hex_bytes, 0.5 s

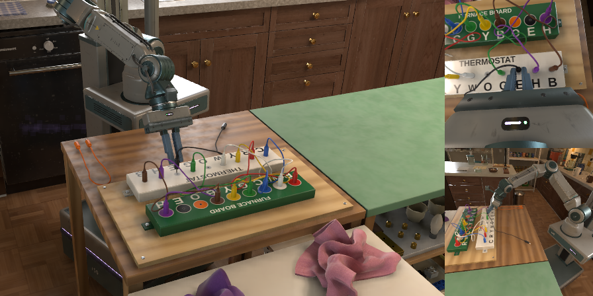R -80 692 1176, 25 82 -51, -90 0 -44, 11. Base. Camera 770, 2 49 87, 100 -5 0

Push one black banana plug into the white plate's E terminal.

7BA7EA869800800800FFF800800800
